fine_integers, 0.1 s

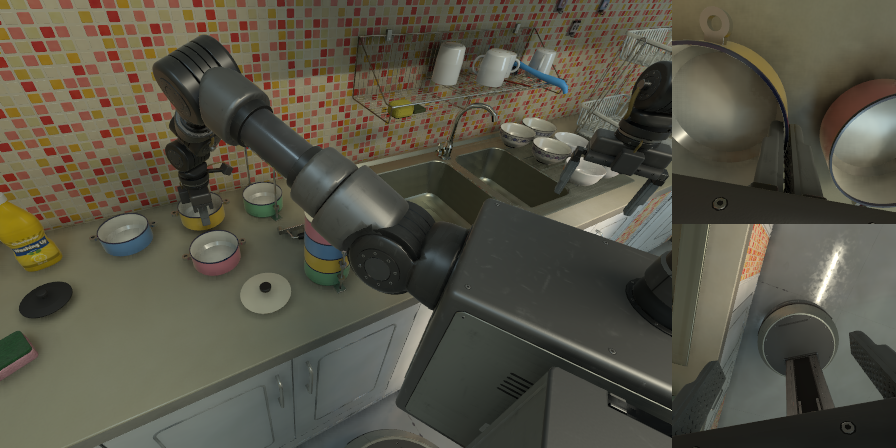R 457 -6 322, 0 0 -100, 0 -100 0, 110. L 177 809 58, 0 0 -100, -53 -85 0, 4. Base. Camera -256 186 678, 67 34 -66, 51 -86 7
45707,-555,32178,31398,-3,-7,11000,17653,80887,5798,30181,-8710,-20,362,0,0,0

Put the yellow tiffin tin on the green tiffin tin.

45687,-697,32183,31412,-4,0,11000,17461,81279,10061,29939,-9496,-20,0,1,-1,1
